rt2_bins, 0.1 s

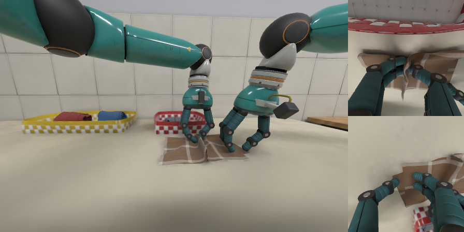R 453 -184 800, 16 15 -98, -2 99 15, 27, tips 0 -22 145, 12 22 147, -12 22 147. L 513 -88 797, -16 4 -99, 2 -100 -4, 0, tips 0 8 143, 12 -8 144, -12 -8 145. Base. Head -3 12. Camera 185 -5 934, 98 -5 -21, -5 -100 0

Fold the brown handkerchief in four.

0 127 129 128 128 129 128 197 128 128 128 128 128 128 128 128 128 128 128 128 128 128 128 255 128 128 128 128 128 128 128 128 128 128 128 128 128 128
